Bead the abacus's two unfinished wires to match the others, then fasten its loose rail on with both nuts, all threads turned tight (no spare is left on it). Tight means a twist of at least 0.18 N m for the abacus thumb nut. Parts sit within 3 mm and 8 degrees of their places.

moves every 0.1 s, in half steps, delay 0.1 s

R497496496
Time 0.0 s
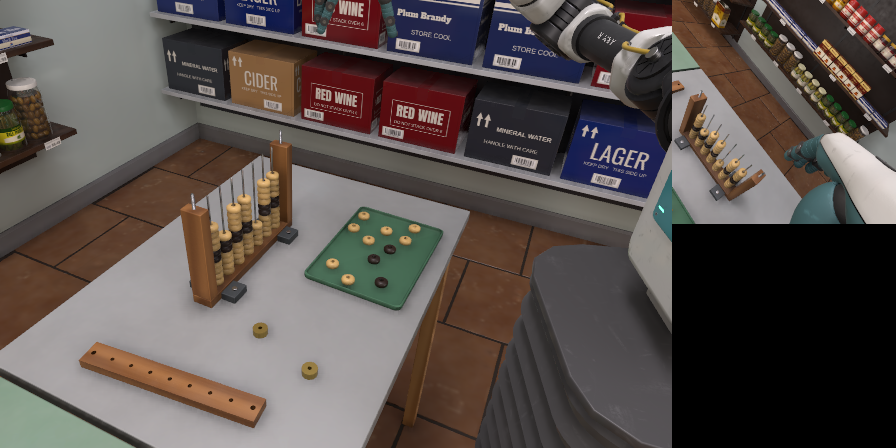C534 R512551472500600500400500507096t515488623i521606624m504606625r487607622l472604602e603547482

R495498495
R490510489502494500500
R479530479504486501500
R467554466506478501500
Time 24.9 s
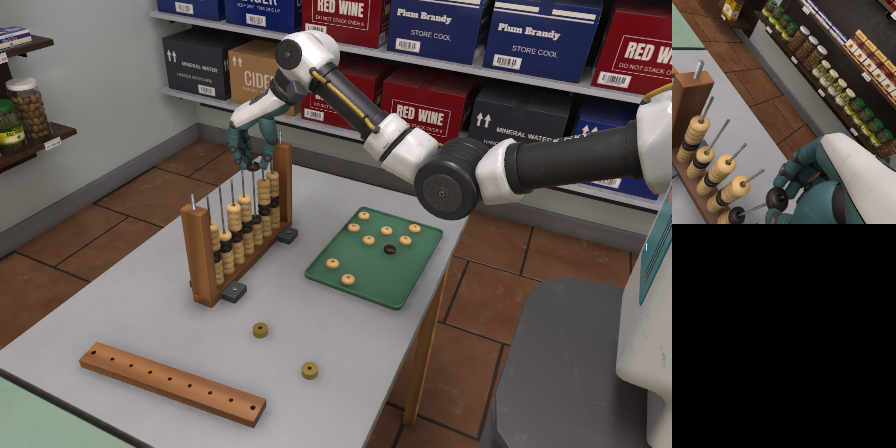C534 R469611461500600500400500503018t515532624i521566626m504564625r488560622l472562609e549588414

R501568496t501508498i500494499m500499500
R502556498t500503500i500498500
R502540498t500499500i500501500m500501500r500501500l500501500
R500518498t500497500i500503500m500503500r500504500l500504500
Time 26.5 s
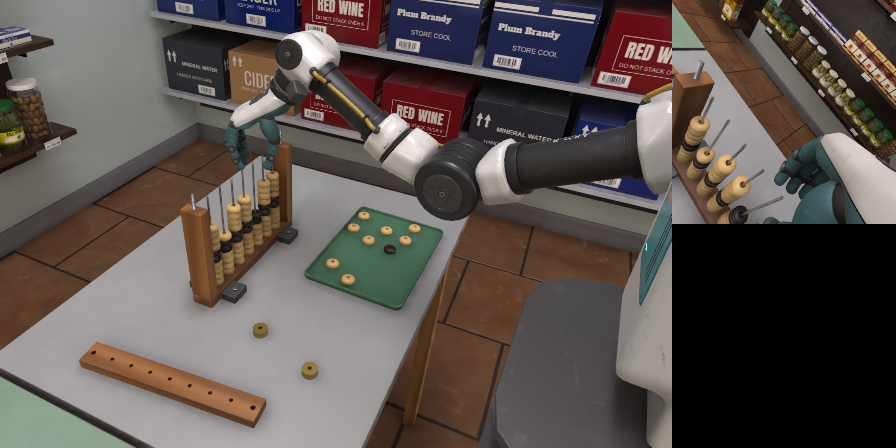C534 R469607461500600500400500503031t515524625i521570626m504570626r488570622l472572609e549587414

R594482468500512500500
R608518464500516500500
R604546466498518498500
R591574470498518498500
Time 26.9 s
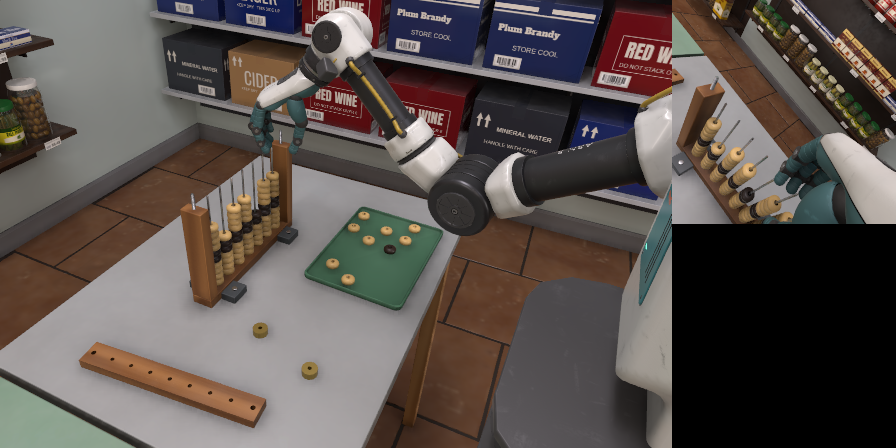C534 R484600457499600501400499510031t515524625i521570626m504570626r488570622l472572609e557597414

R575594473498518498500
R559608477500518498500
R546612483500516498500
R540614484500516500500
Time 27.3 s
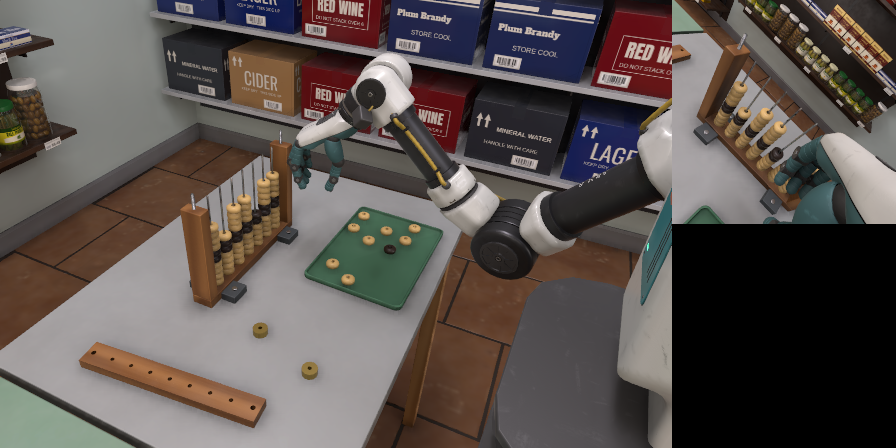C534 R499616452500600500402500522031t515524625i521570626m504570626r488570622l472572609e575612409

R536614487500516500500
R529612488500516500500
R519598491500512500500
R509572495500510500500
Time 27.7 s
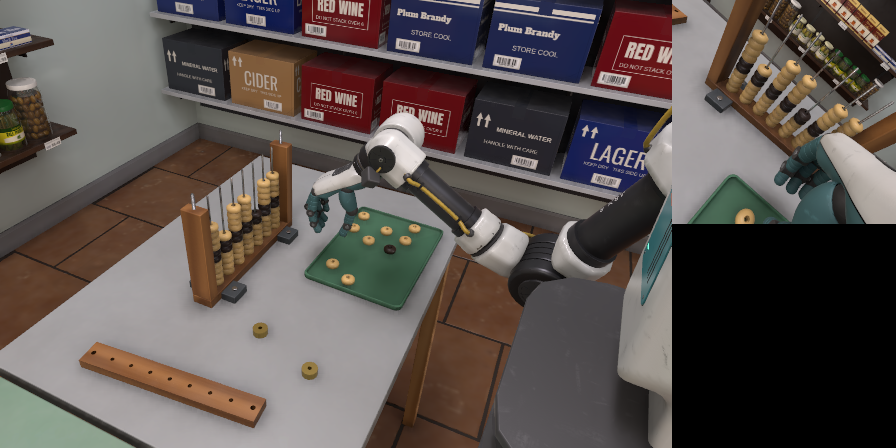C534 R506641450500600499406500533031t515524625i521570626m504570626r488570622l472572609e590622399

R503544495
R500520498
hold
hold
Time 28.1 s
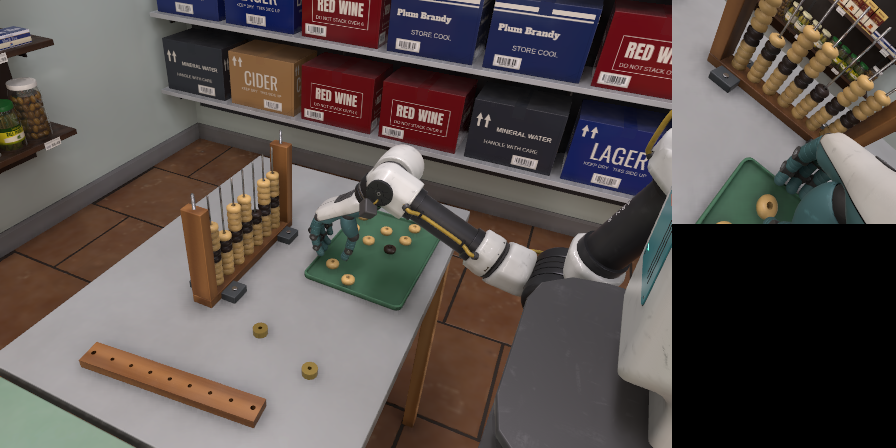C534 R507650449500600499407500536031t515524625i521570626m504570626r488570622l472572609e591623397

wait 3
R500494498
hold
hold
R500496498
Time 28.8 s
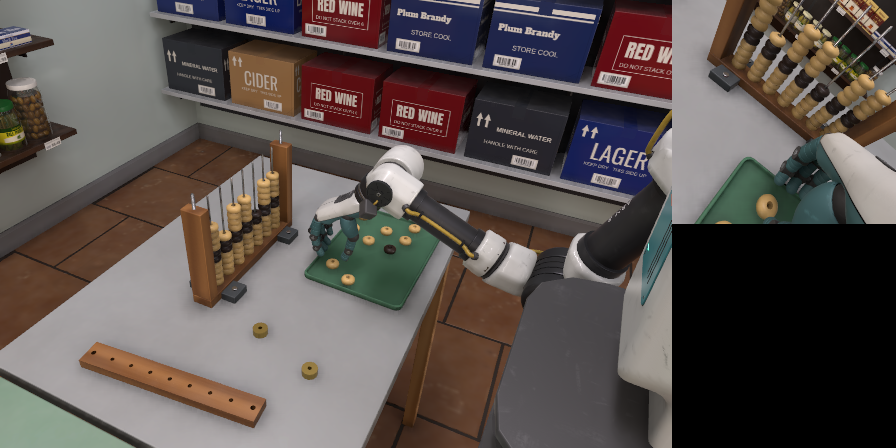C534 R507650450500600500407500536031t515524625i521570626m504570626r488570622l472572609e591623397

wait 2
R502508498
R502520498502500502500
R502528498
R500526498
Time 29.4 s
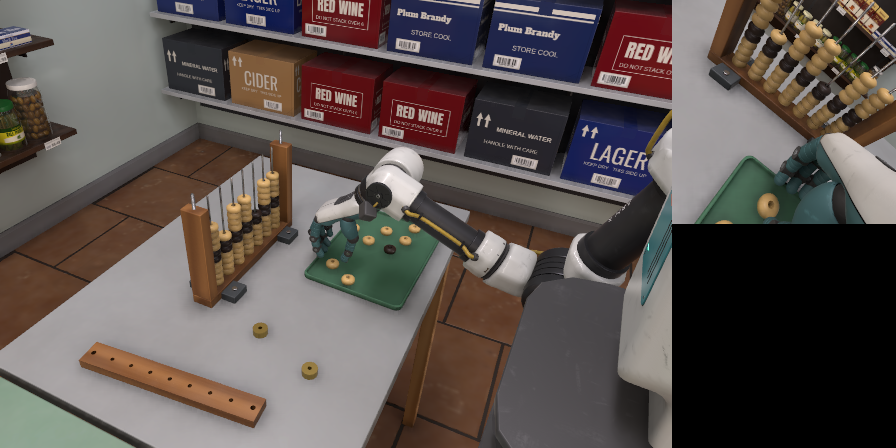C534 R507652450499600500407499536031t515524625i521570626m504570626r488570622l472572609e592623396

R500516498
hold
hold
Rt500507500i500493500m500495500r500494500l500495500
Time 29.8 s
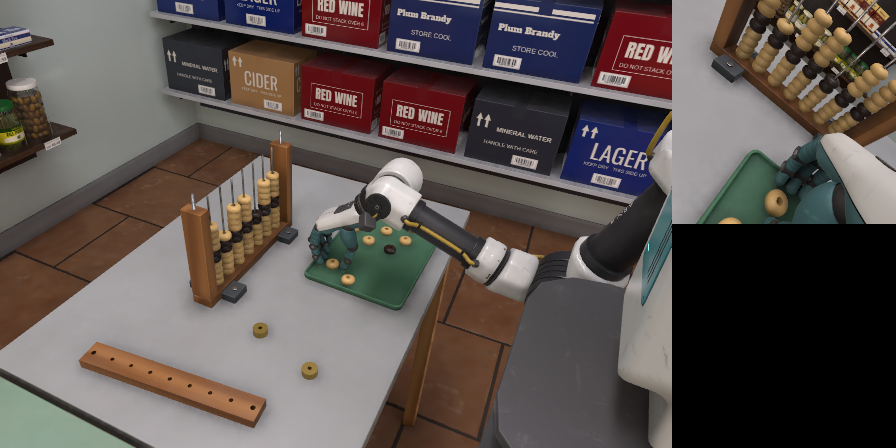C534 R507656450499600500407499536031t515524625i521570626m504570625r488570622l472572609e592623395

hold
Rt500507500i500492500m500494500r500494500l500495500
Rt500506500i500494500m500495500r500495500l500495500
Rt500503499i500496499m500499500r500493500l500493500
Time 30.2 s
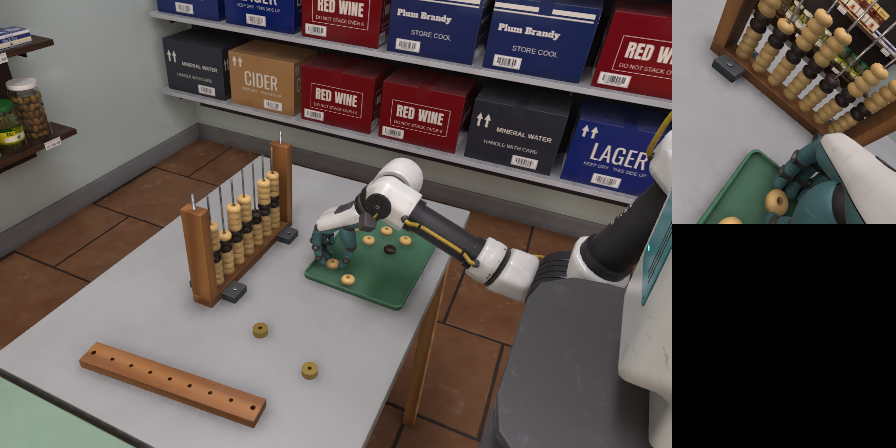C534 R507655450499600500407499536020t515528625i521564627m504564626r488564622l472567609e592623395

Rt501508498i499494498m500500499
Rt501512496i499492497m500499499
Ri499493498
Rt501506498i500495498m501500500
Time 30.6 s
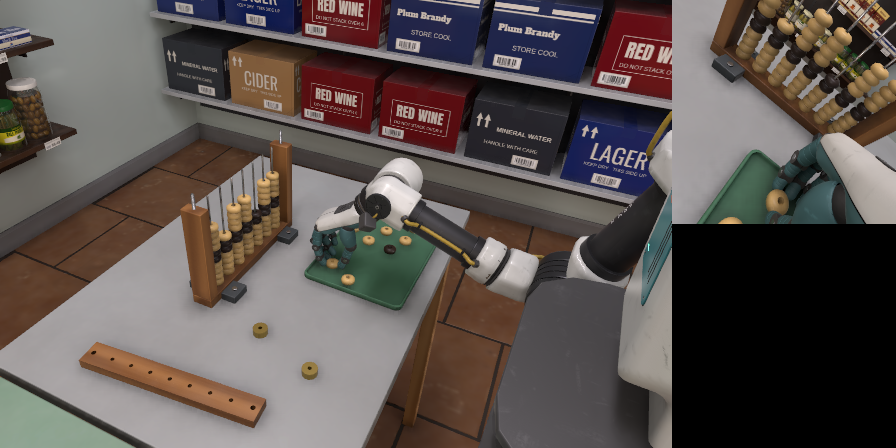C534 R507656450499600500407499536018t514530624i521564626m504563625r488557622l472560609e592623395

Rt502507498i500493498
Rm500499499
Ri499493498
R500488498t501508498
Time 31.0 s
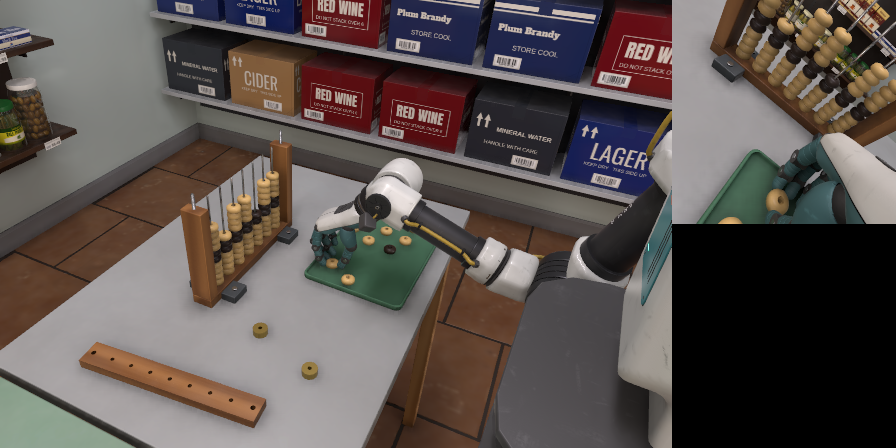C534 R507656450499600500407499536018t515530624i522564626m504563624r488557622l472560609e592624395

R500474498
R498450500
R494424501500498498500
R486402502500494498500
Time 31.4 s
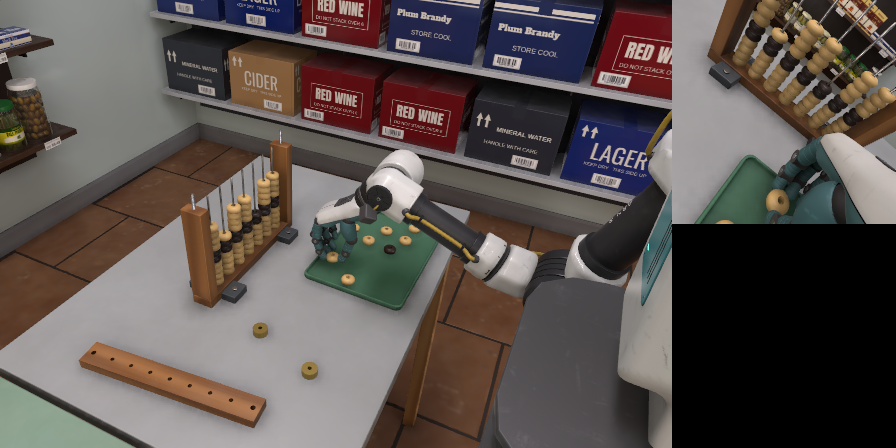C534 R507648450499600500407499536018t515530624i521564626m504563624r488557622l472560609e591623397

R477390505500490498500
R471388506500488500500
R467386507500486500500
R467388507500484500500
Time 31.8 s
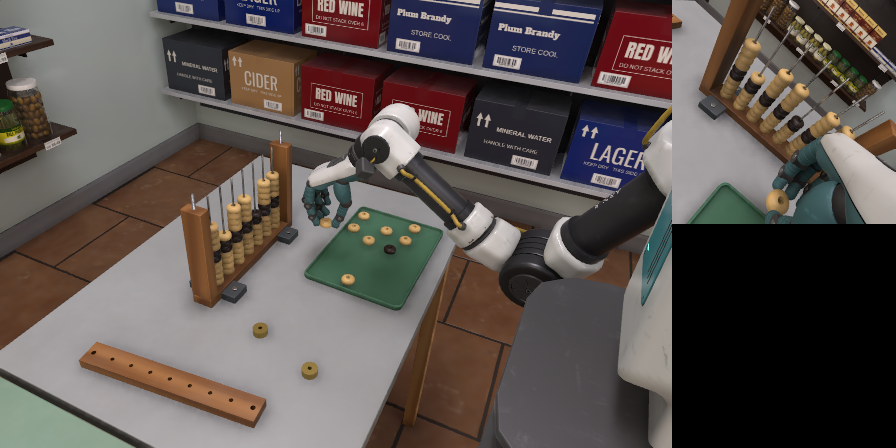C534 R501627451500600500404500529018t515530624i521564626m504563624r488557622l472560609e580617404

R465388509500484500500
R457392510500482500500
R443400514500482500500
R428416519500482500500
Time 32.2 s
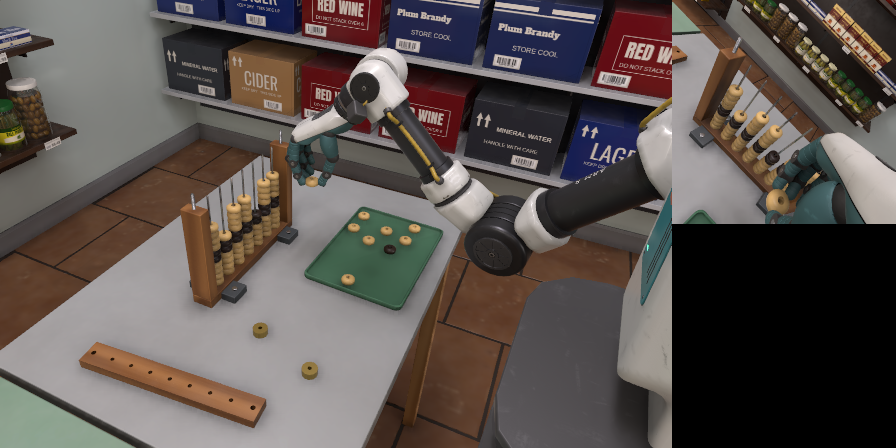C534 R495609454500600500402500519018t515530624i521564626m504563624r488557622l472560609e570609410

R412434523500482500500
R405458524500482500500t501509498i500492498
R403478526500484502500t502510498
R422500520502488502500t502511497i499491497
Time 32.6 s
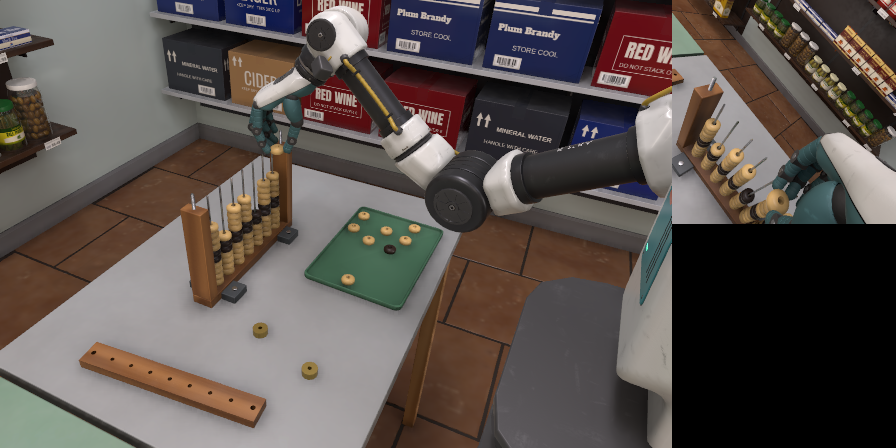C534 R475598459501600499400501506018t515530624i522564626m504563624r488557622l472560609e550589415

R451516513502494502500t502511497m500498500l500499500
R478522503i499490497
R494514499
hold
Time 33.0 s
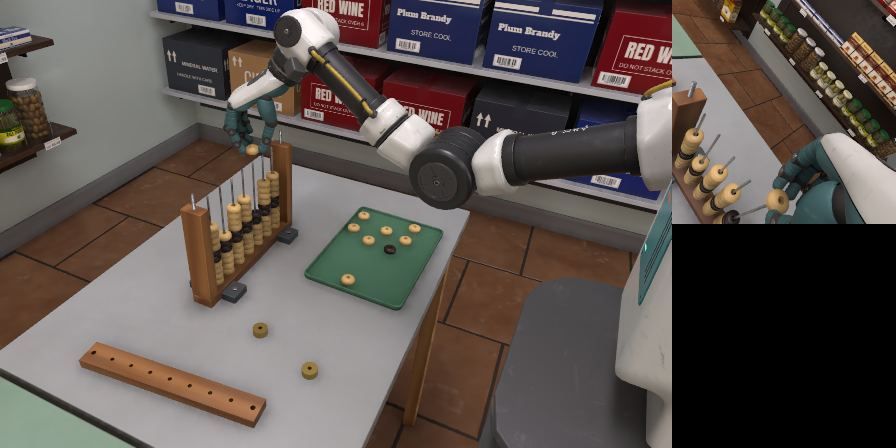C534 R468602461500600500400500503017t515531624i521564626m504563625r488557622l472559609e547584415

hold
hold
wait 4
R501508496
R503516495500498500500
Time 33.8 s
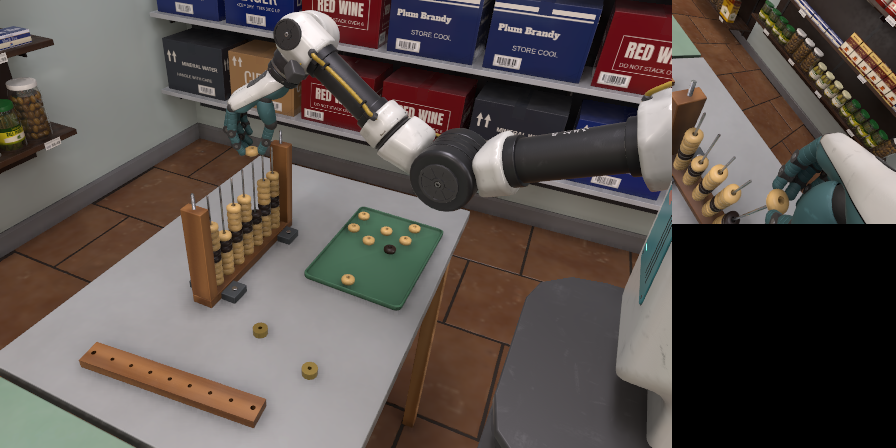C534 R468602461500600500400500503017t515531624i521564626m504563625r488557622l472559609e547584414

R503522495
R502518498
R500520498
R502526498
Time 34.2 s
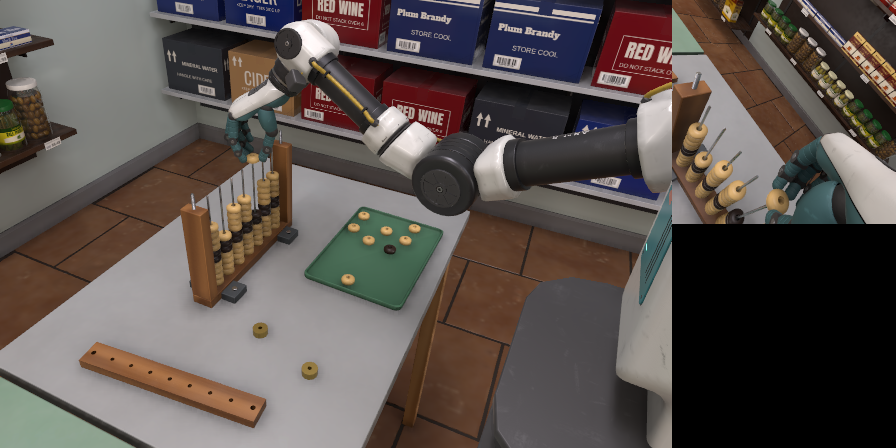C534 R469606461500600500400500503017t515531624i521564626m504563625r488557622l472559609e548586414

R501542496
R502556498
R501568496
R502568498t501508498i500493498
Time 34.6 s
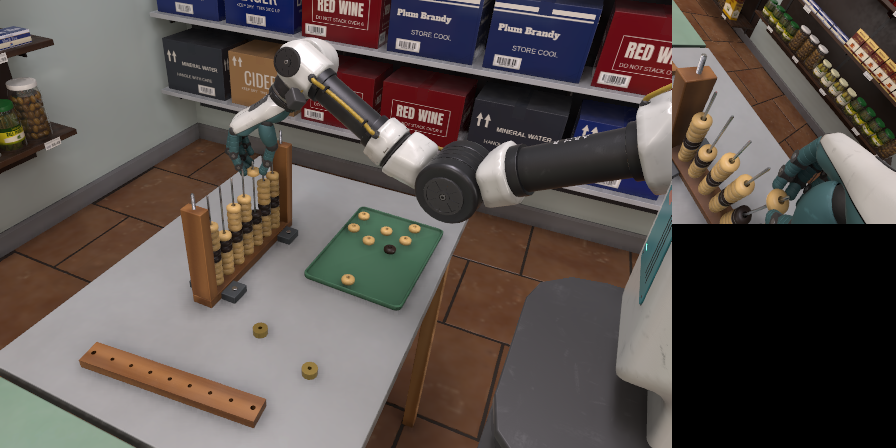C534 R468616461500600500400500502017t515531624i521564626m504563625r488557622l472559609e550590413

R501556496t500503500i500497500m500499500
R502540498t500499500i500501500m500501500r500501500l500501500
R501520496t500497500i500503500m500503500r500504500l500504500
R502506498t500495500i500505500m500505500r500506500l500506500
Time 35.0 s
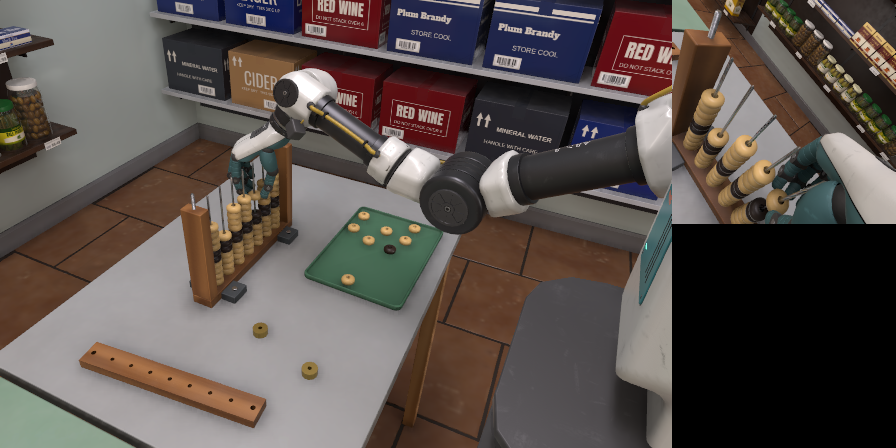C534 R469626461500600500400500502019t515530625i522565626m503563625r488558622l472559609e551592412

Rt500494500i499506499m500507500r500512500l500509500
Rt500496500i499503499m500504500l500509500
Rl500507500
hold
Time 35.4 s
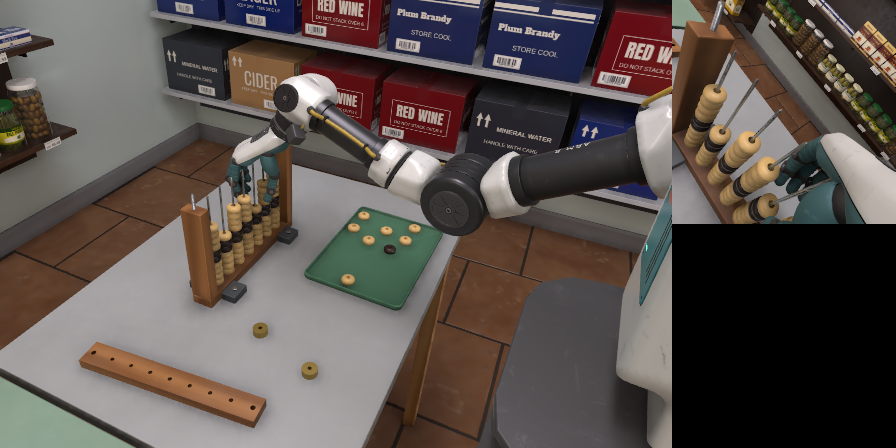C534 R469627461500600500400500502031t514524624i521570625m503570625r488570622l472570609e552593412

R502492498
R501480496
R501460496
R499430496
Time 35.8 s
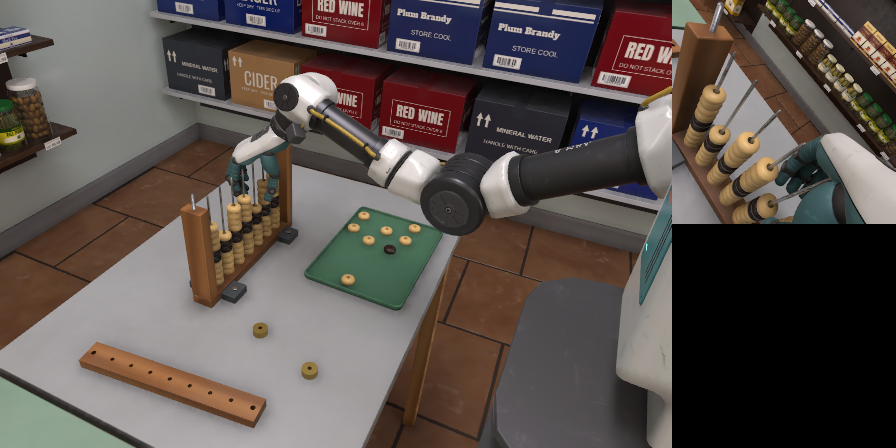C534 R469625461500600500400500503031t514524624i521570625m503570625r488571622l472572609e551592412

R500406498l501500500
R502388498
R509386495
R536408481500502500500
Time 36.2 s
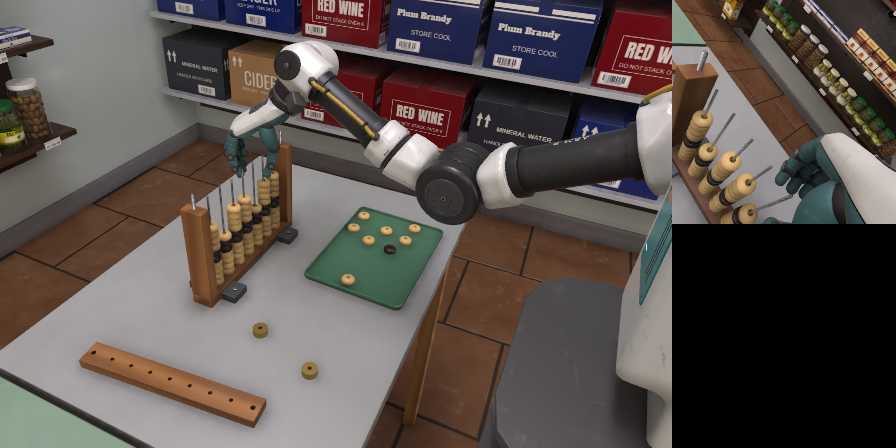C534 R469611461500600500400500503031t514524624i521570625m503570625r488571622l473572609e549588413

R565444464500506500500
R592486450500508500500
R599512447500508500500
R598540449498508498500
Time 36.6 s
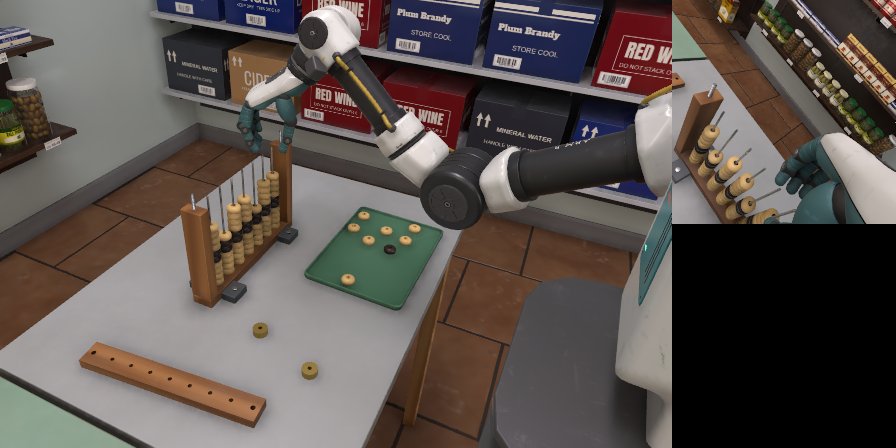C534 R481599455499600501400499506031t514524624i521570625m503570625r488571622l473572609e557598412

R592560452498508498500
R578578456498508498500
R571588461500508498500
R561594465500508498500
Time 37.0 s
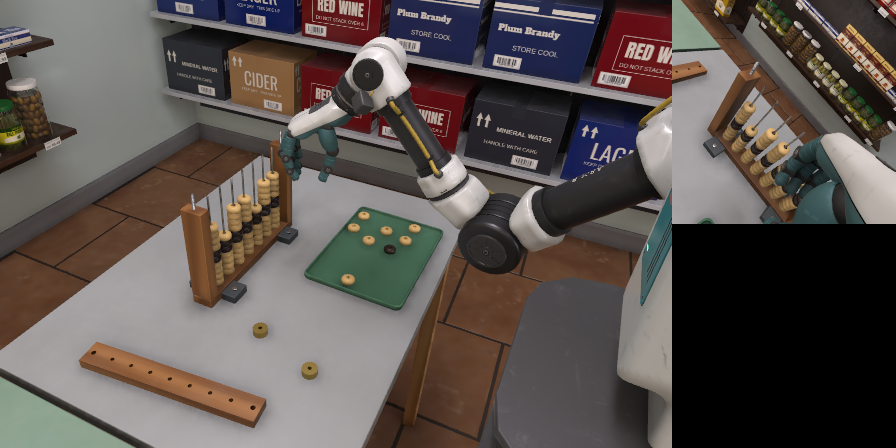C534 R498611446499600500401499512031t514524624i521570625m503570625r488571622l473572609e574613407

R560598467500508498500
R556598469500508500500
R552600470500508500500
R541600476500508500500
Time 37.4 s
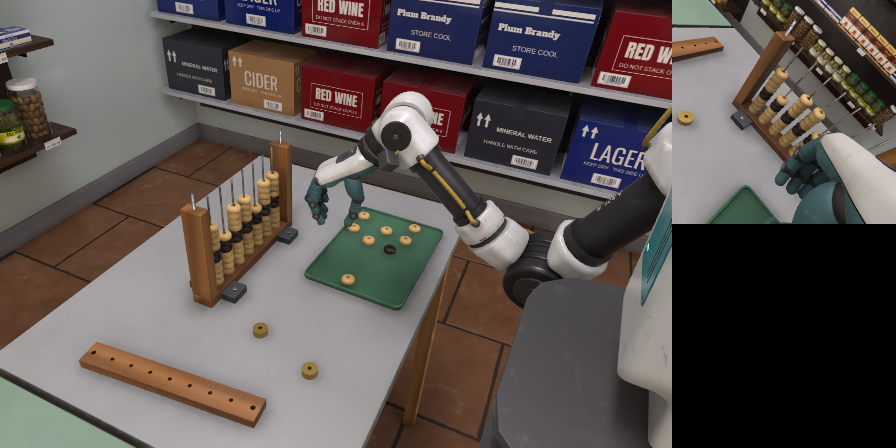C534 R508628441500600500401500517031t514524624i521570625m503570625r488571622l473572609e587621400

R528596482500508500500
R515576492500506500500
R507556495500504500500
R502526498
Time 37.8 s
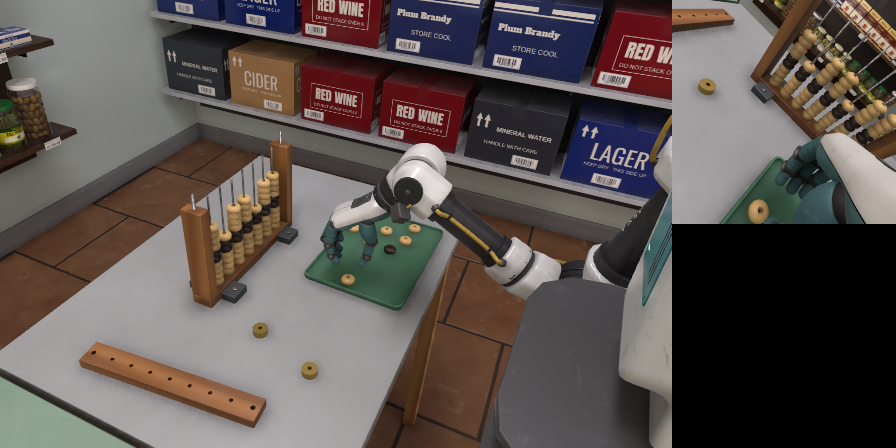C534 R514647438500600500402500522031t514524624i521570625m503570625r488571622l473572609e600626391

hold
hold
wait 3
R498496500
hold
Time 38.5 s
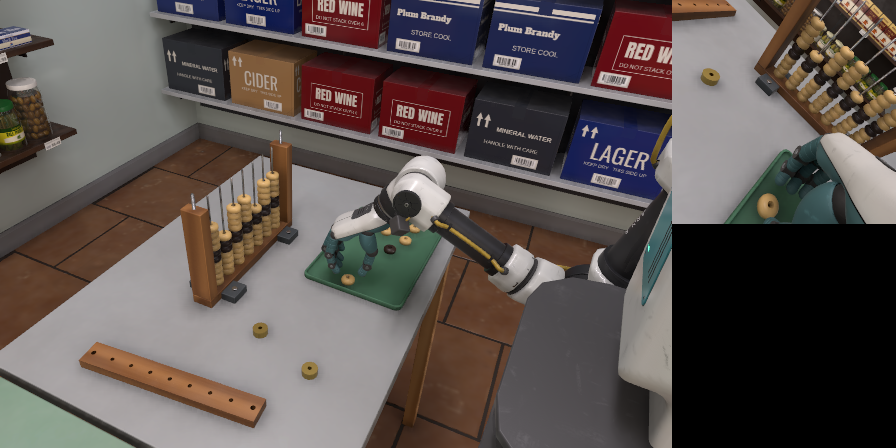C534 R514650438500600500403500522031t514524624i521570625m503570625r488571622l473572609e600626391

hold
hold
R500508498
R500520498
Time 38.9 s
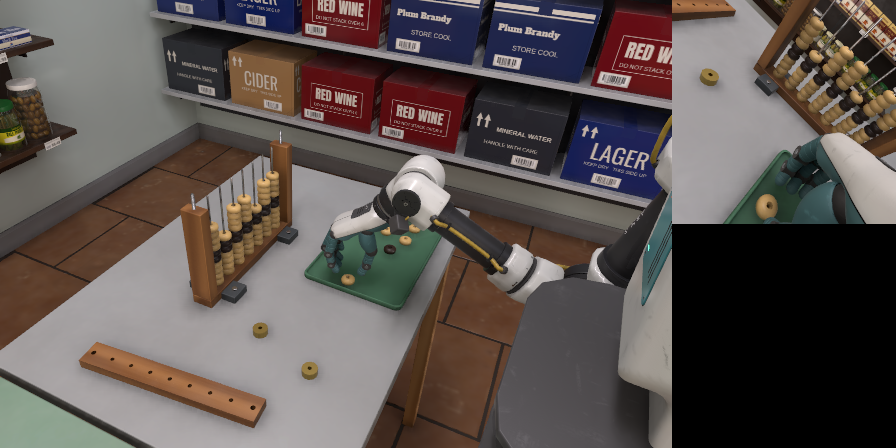C534 R514650438500600500403500522031t514524624i521570625m503570625r488571622l473572609e600626391

R500528498
R500526498500500502500
R502516498
hold
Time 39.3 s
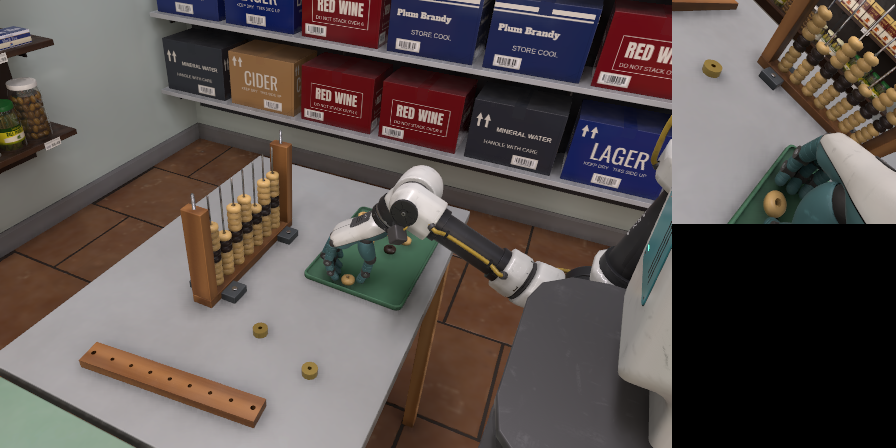C534 R514655438499600500403499522031t514524624i521570625m503570625r488571622l473572609e601626390

hold
Rt500505500i500495500m501494500r500494500l500494500
R500498498i500490500m501490500l500490500
Rt500505500m500495500r500494500l500495500
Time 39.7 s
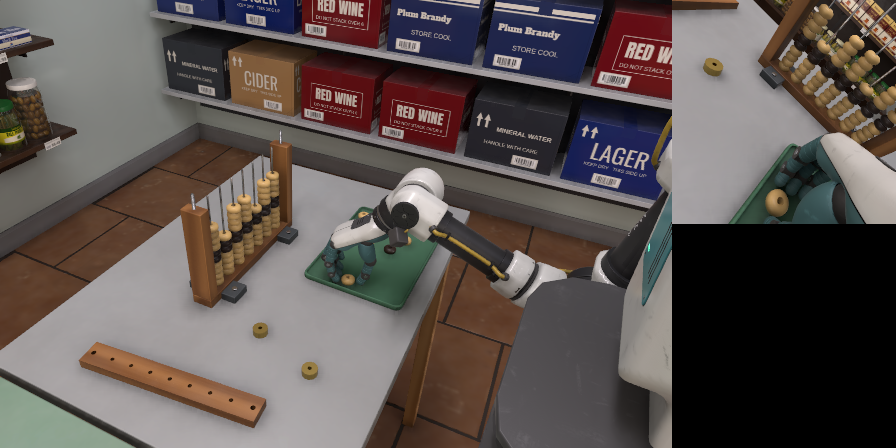C534 R514656438499600500403499522026t515526624i521568625m504567625r488568622l473569609e601626390

Rt500505500i500495500m500495500r500494500l500495500
Rt501504499i500500499m500500499r500493500l500496500
Rt501508498i500498499m500499500
Rt501512496i500495498m500499499
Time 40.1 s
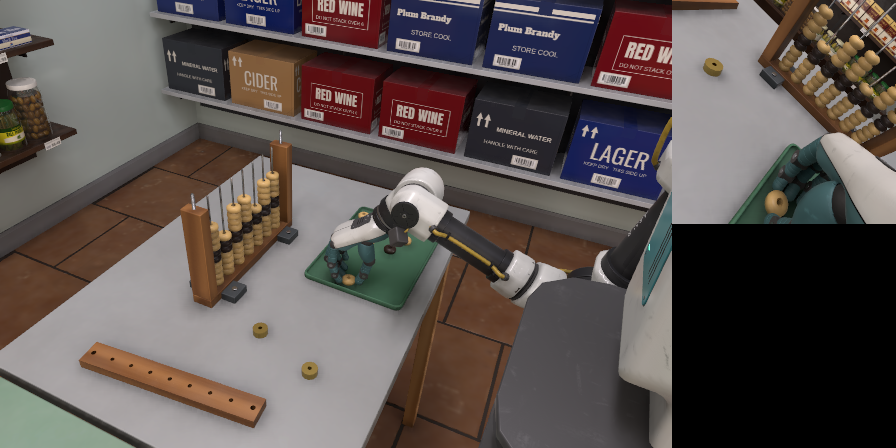C534 R514656438499600500403499522020t515528624i521564625m504562625r488559622l472561609e601626390

Rm500498499
Ri500492498m500496499r500499500l500498500
Rt501509498
Rl500499500
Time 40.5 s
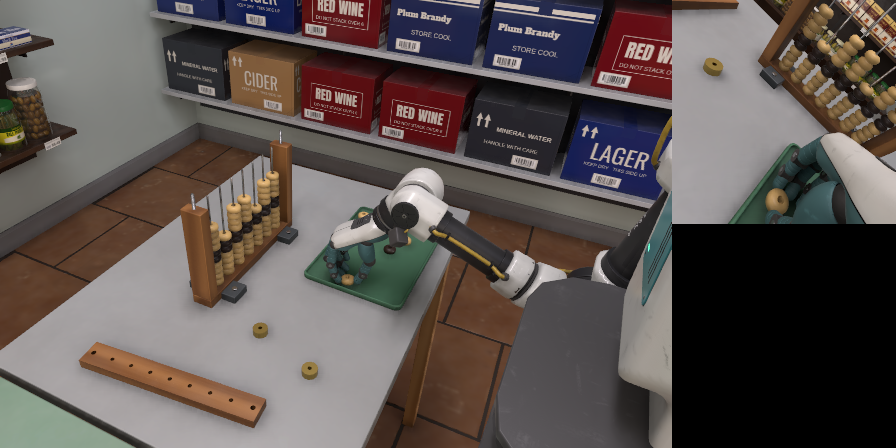C534 R514656438499600500403499522018t515530624i521564625m504562625r488558622l472560609e601626390

hold
hold
R500482498
R498460498
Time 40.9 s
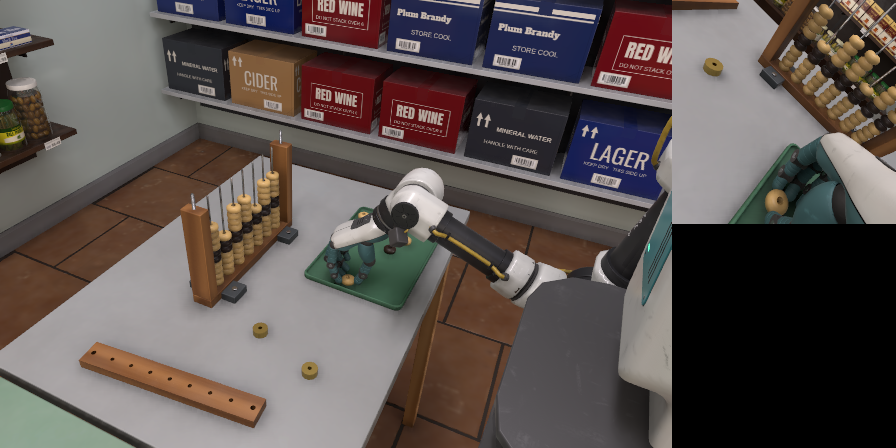C534 R514656438499600500403499522018t515529624i522563625m504561625r488557622l472559609e601626390

R490428501502500498500
R483406507502498498500t500507499i499495499m500498499
R468392515500494498500t500508498
R457390521500492498500t500507498
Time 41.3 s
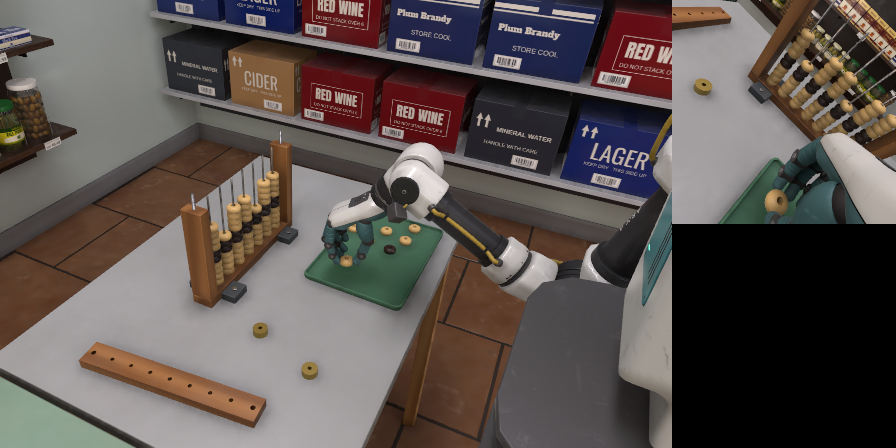C534 R512642439500600501402500522018t515529624i521563626m504561625r488557622l472559609e597625392

R447388524500492498500
R445390524500492500500
R445390524500490500500
R443392527500490500500
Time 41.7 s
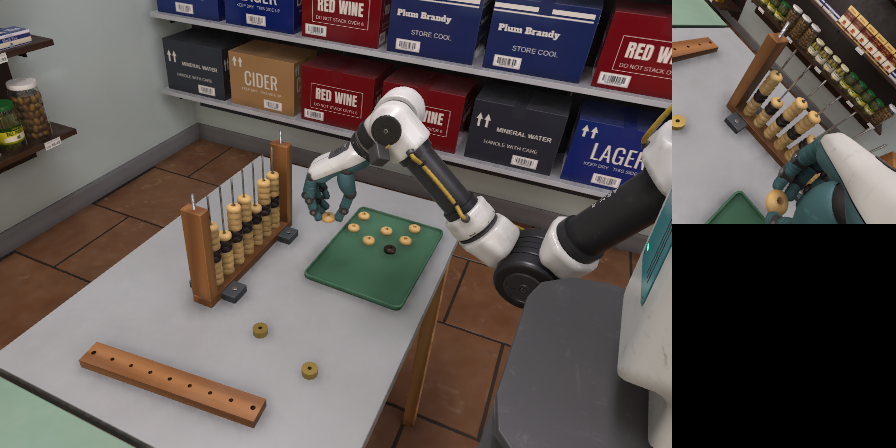C534 R502622444500600500401500516018t515529624i521564626m504562625r488557622l472559609e581618402

R436398532500490500500
R426410535500490502500
R415428541500490502500
R405446544500490502500t501508498i500494498
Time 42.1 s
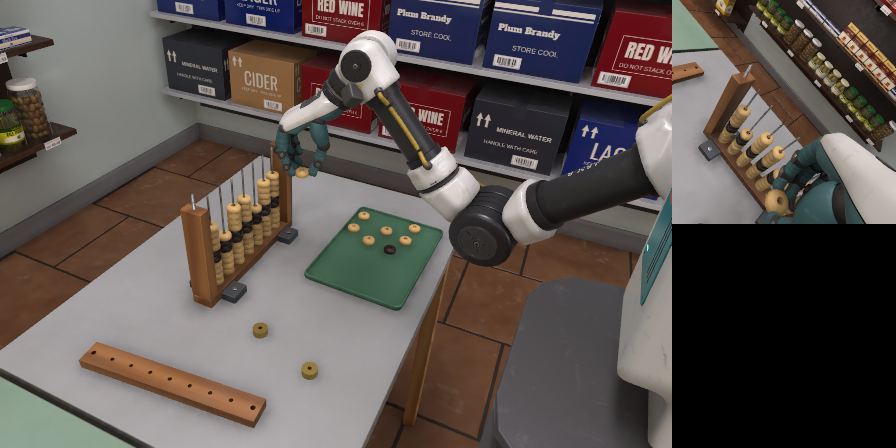C534 R489604451500600500400500509018t515529624i521563626m504562625r488557622l472559609e564605410

R403470545502492500500t501510498i500493498
R407488544502492500500t501511498m500497499
R434510530
R462522518
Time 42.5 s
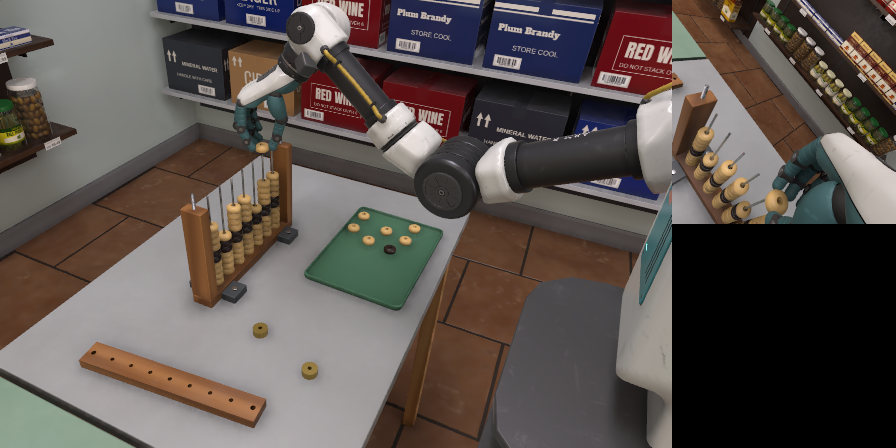C534 R471599460501600500400501503018t515529624i521563626m504562625r488557622l472559609e549587414

R486522504t501510497
hold
hold
hold
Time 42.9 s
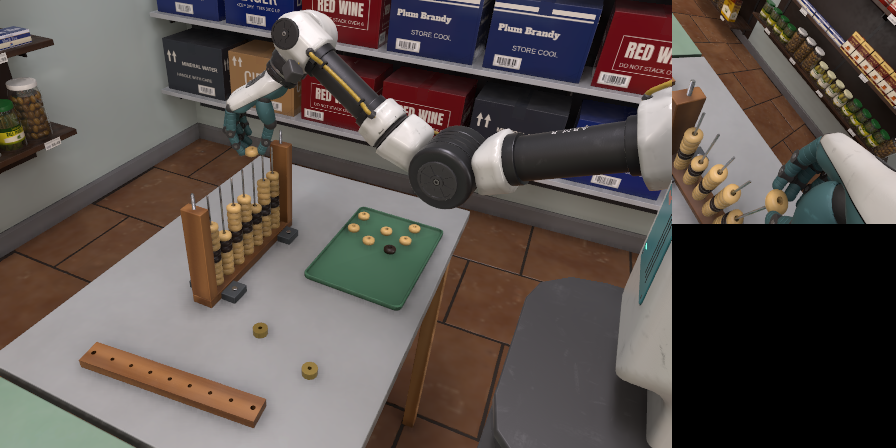C534 R468602461501600500400501503018t515529624i521563626m504562625r488557622l472559609e547583414

hold
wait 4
R504506497500498502500
R504516497
R504522497
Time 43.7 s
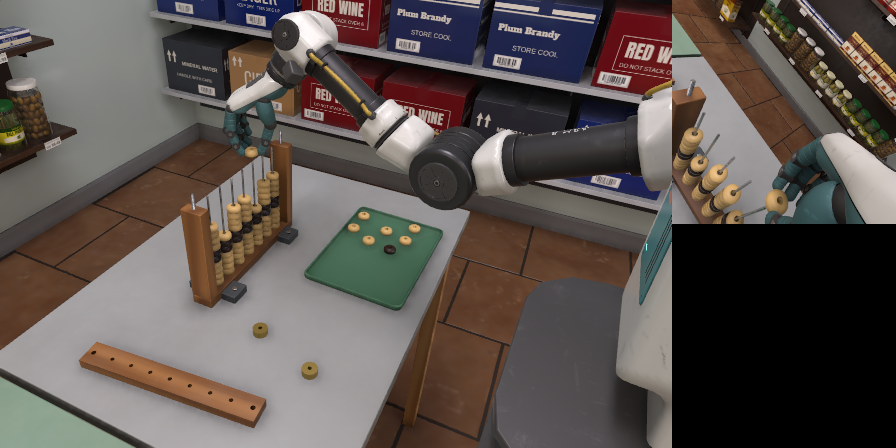C534 R468603461500600500400500503018t515529624i521563626m504562625r488557622l472559609e547584414

R501520496
R501520496
R501526496
R501542496
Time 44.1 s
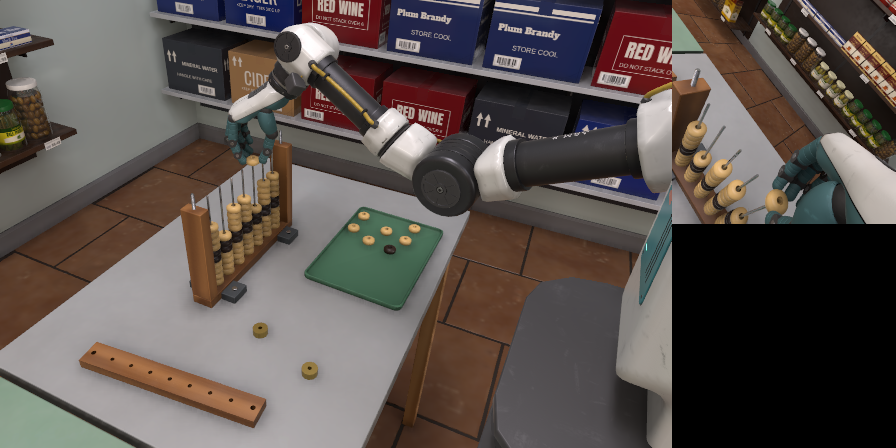C534 R468607461500600500400500502018t515530624i521563626m504562625r488557622l472559609e548586414

R502556498
R502566498
R502568498t501507498i499494498
R501556496t500502500i500498500m500499500
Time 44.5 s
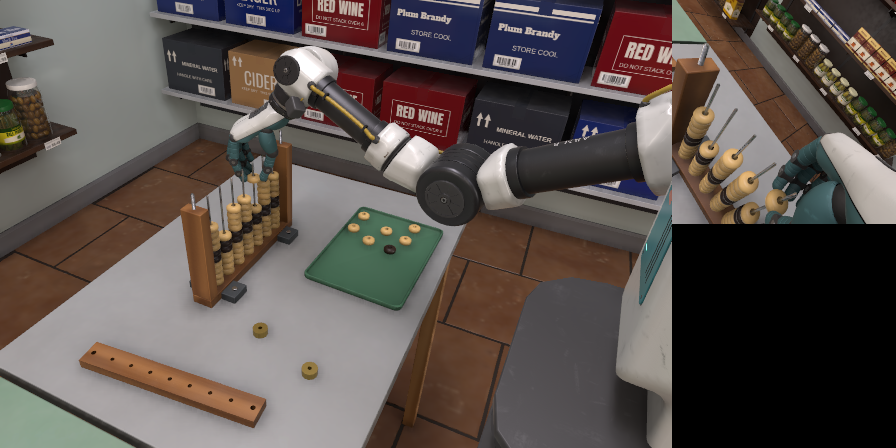C534 R468618461500600500400500502018t515530624i521563626m504562625r488557622l472559609e550590413

R501542496t500499500i500501500m500501500r500501500l500501500
R502520498t500497500i500503500m500504500r500504500l500504500
R502506498t500495500i500505500m500505500r500506500l500506500
Rt500495500i500506500m500507500r500512500l500509500
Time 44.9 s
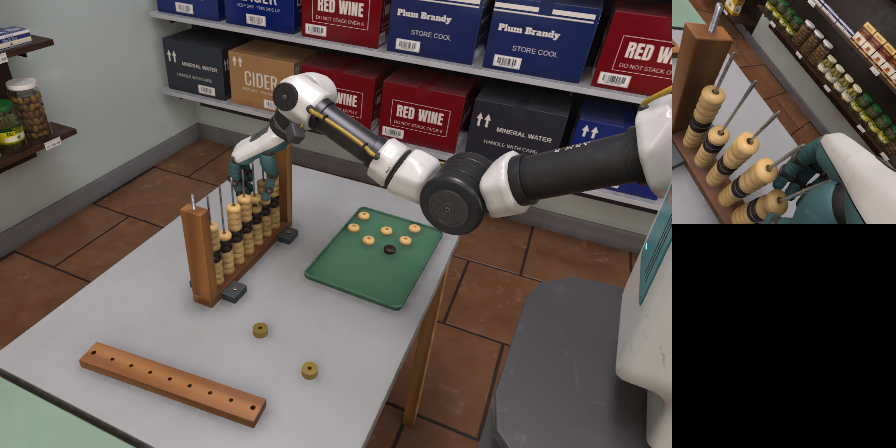C534 R468627461500600500400500502023t515527624i521566626m503564625r488560622l472561609e552593412

Rt500497500i500504500r500509500l500509500
Ri500501500r500507500l500507500
Rr500502500
R499492496
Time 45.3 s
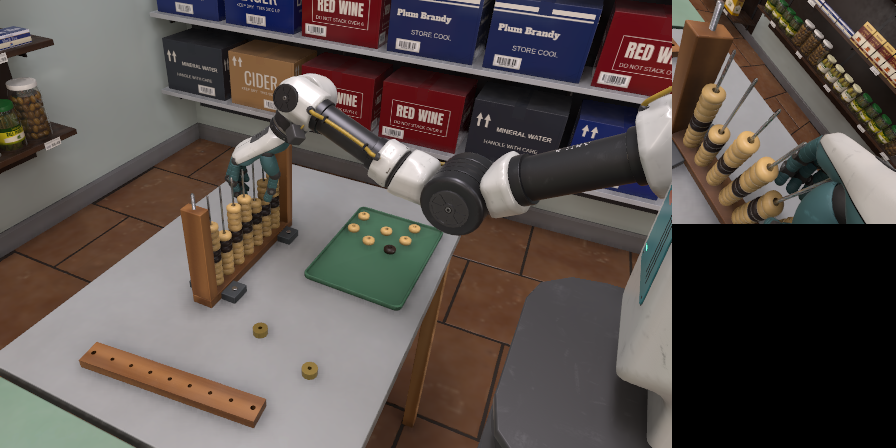C534 R468627461500600500400500502032t514523624i521570626m503570625r488570622l472572609e552592412

R499480496
R502460498t501501500
R502430498
R502404498
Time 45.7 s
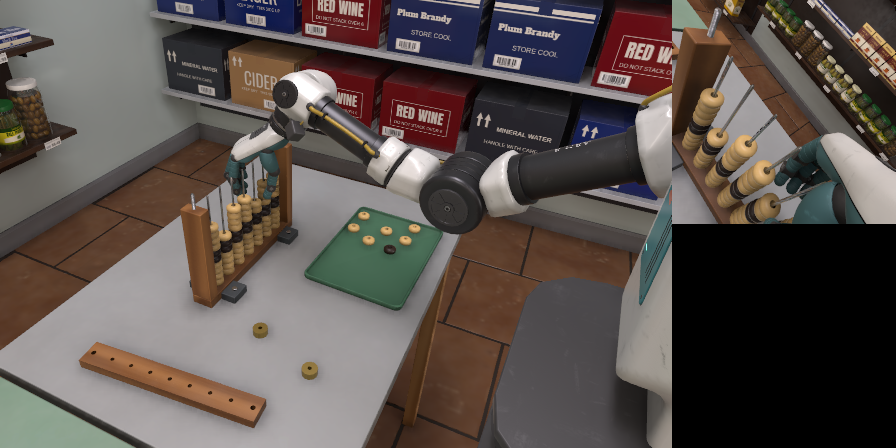C534 R468624461500600500400500502032t515523624i521570626m503570625r488570622l472572609e551592412

R499386496
R504382497
R524396500500504498500
R553416506500508498500
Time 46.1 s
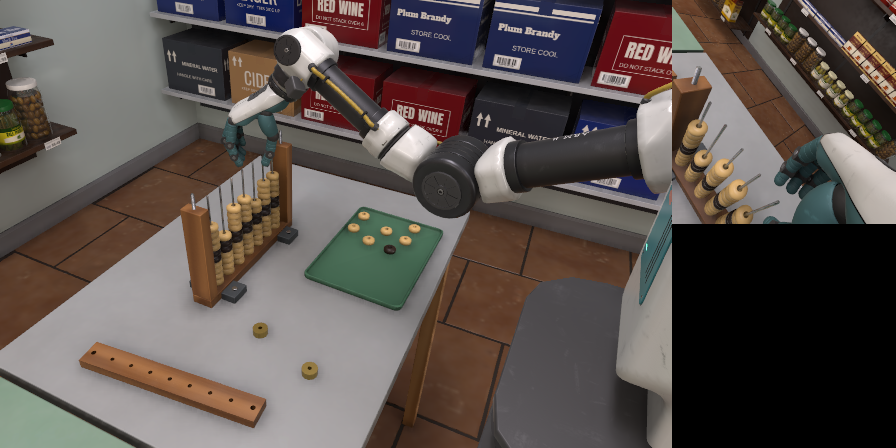C534 R468605461499600500400499502031t515524624i521570626m503570625r488570622l472572609e548586414

R587454511500514500500
R607486514500516500500
R615518515498518498500
R613532514498520498500
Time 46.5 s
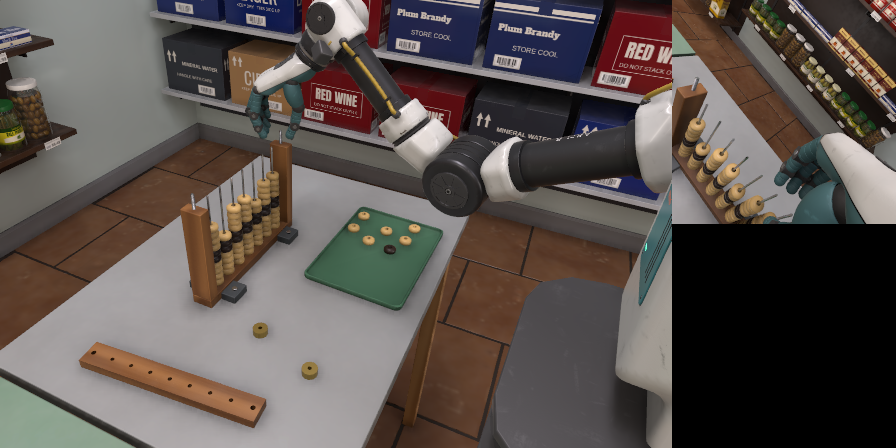C534 R485595464500600501401500512031t515524624i521570626m503570625r488570622l472572609e560593420

R603554513498520498500
R593568511500520500500
R580582510500520500500
R572592508500520500500
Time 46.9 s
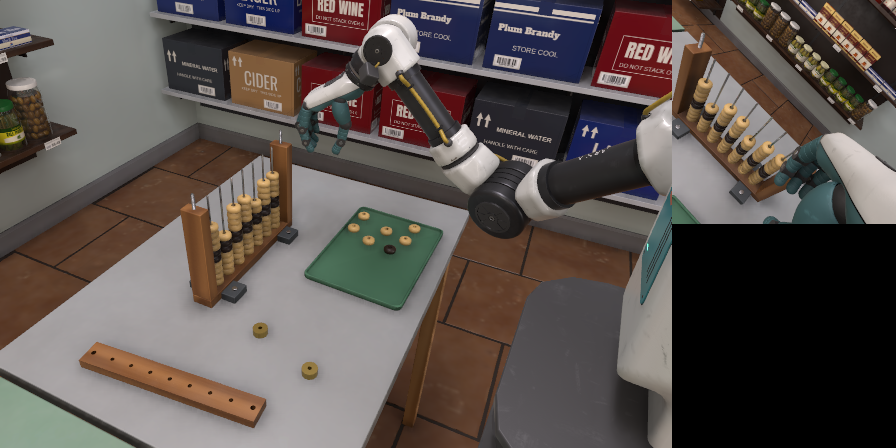C534 R502604467500600500403500523031t515524624i521570626m503570625r488570622l472572609e576603424

R566598506500520498500
R564598507500518498500
R564598507500518500500
R560600507500518500500
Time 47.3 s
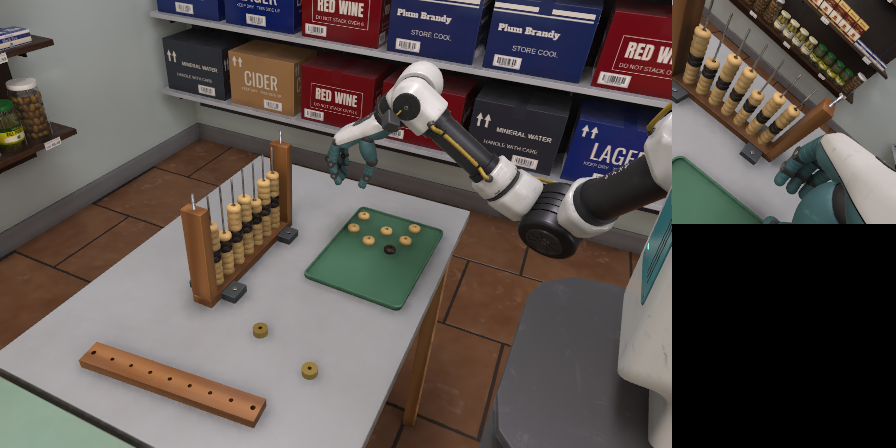C534 R515623468500600500407500536031t515524624i521570626m503570625r488570622l472572609e598610423

R547600505500518500500
R533596501502516500500
R516578500502514500500
R506554497500510500500
